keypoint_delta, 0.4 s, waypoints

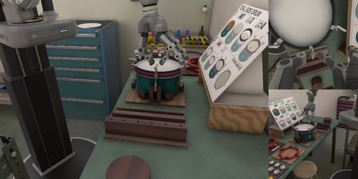R 85 271 762, 14 99 -8, 89 -16 -43, 19, tips 0 -21 176, 30 110 168, 0 21 179, -30 110 168. Base. Camera 468, -1 47 88, 100 2 0

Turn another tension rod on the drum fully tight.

R510489551504499501501501551t500500500i500514489m500499500r500514490 B500500500
